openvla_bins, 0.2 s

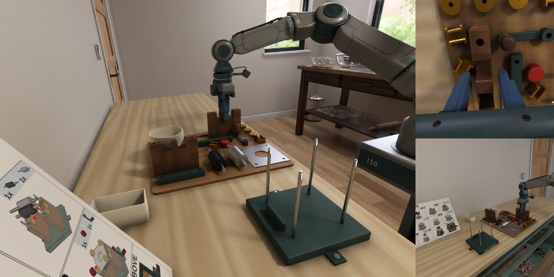R 61 -90 845, 5 92 38, 28 35 -90, 36. Base. Camera 342, -6 -92 -39

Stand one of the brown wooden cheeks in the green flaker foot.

128 135 131 128 128 128 83 128 128 128
